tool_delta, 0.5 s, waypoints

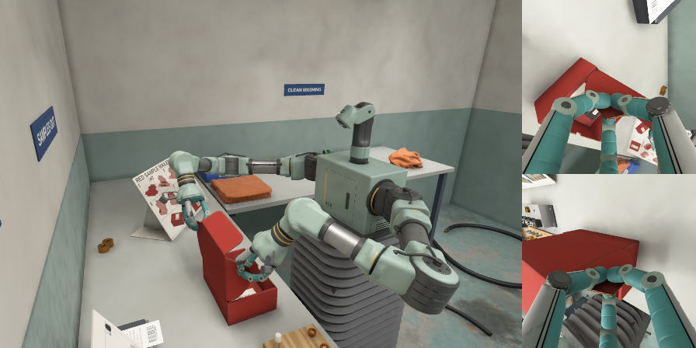R -206 521 944, 29 79 -54, 14 52 84, 1, tips 0 -10 144, 6 2 142, -8 5 144. L -36 518 701, -59 79 16, -77 -48 -42, 1, tips 0 9 143, 7 -1 142, -8 -5 144. Base. Camera 701, 0 33 94, 100 -2 0

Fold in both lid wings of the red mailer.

R488505501509515522499t500508496i488495493m513493492 L493497500496503488499t500492496i487503493m516510489 B500500500
